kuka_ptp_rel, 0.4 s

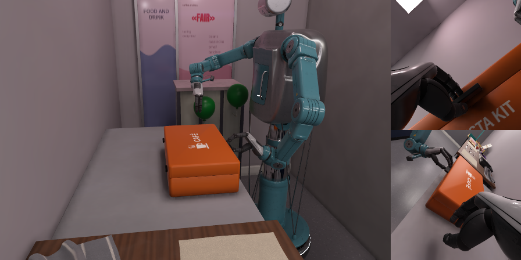R joints 69 37 -79 104 80 -55 -18, 426 -52 968, 0 0 -100, 17 98 0, 26, tips 15 26 124, 21 68 126, 4 67 125. L joints 21 51 -98 86 -98 -104 146, 346 291 897, 98 -9 -18, -18 0 -98, 15, tips 15 -28 123, 20 -58 125, 4 -59 126. Torso joints 378. Base. Camera 640 1405 1340, -13 -94 -31, -99 13 0

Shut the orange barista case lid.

R: PTP_REL {A1 0.00, A2 -0.02, A3 0.00, A4 -0.05, A5 0.03, A6 0.00, A7 -0.04}
R: GRIP(26.7)
L: GRIP(46.4)
L: SET_thumb({thumb_x -0.1, thumb_y 7.4, thumb_z 0.5})
L: SET_index({index_x 0.5, index_y -12.3, index_z 0.6})
L: SET_middle({middle_x 0.0, middle_y -13.2, middle_z -0.6})
